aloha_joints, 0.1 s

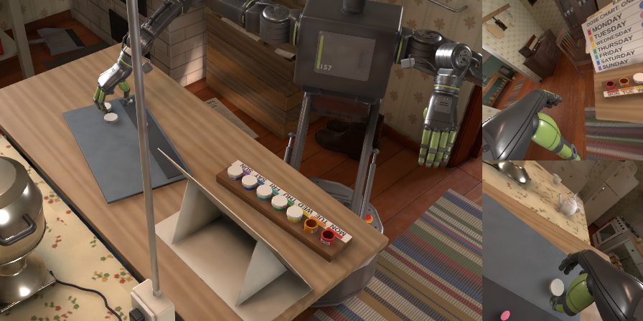R joints 84 115 -94 103 64 -52 46, 276 -668 77, -1 0 -100, 68 -74 -1, 51, tips 15 13 124, 24 80 125, 6 80 126, -10 40 66, -21 39 60. L joints 92 61 -59 119 77 -98 53, 436 246 285, 0 0 -100, -100 0 0, 96, tips 15 12 123, 21 -106 124, 4 -106 125, -13 -107 122, -28 -104 102. Torso joints 337. Base. Camera 1689 77 1262, -72 -17 -67, -26 96 4
[1.614, 1.065, -1.024, 2.085, 1.336, -1.711, 0.929, 1.00, 0.015, 0.012, 0.123, 0.021, -0.106, 0.124, 0.004, -0.106, 0.125, -0.013, -0.107, 0.122, -0.028, -0.104, 0.102, 1.461, 2.006, -1.639, 1.794, 1.120, -0.913, 0.802, 0.53, 0.015, 0.013, 0.124, 0.024, 0.080, 0.125, 0.006, 0.080, 0.126, -0.010, 0.040, 0.066, -0.021, 0.039, 0.060, 0.337, 0.000, 0.000, 0.000]

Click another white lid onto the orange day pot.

[1.614, 1.065, -1.024, 2.085, 1.335, -1.711, 0.928, 1.00, 0.015, 0.012, 0.123, 0.021, -0.106, 0.124, 0.004, -0.106, 0.125, -0.013, -0.107, 0.122, -0.028, -0.104, 0.102, 1.451, 2.006, -1.671, 1.723, 1.145, -0.845, 0.751, 0.53, 0.015, 0.013, 0.124, 0.024, 0.080, 0.125, 0.006, 0.079, 0.126, -0.010, 0.040, 0.066, -0.022, 0.040, 0.059, 0.337, 0.000, 0.000, 0.000]
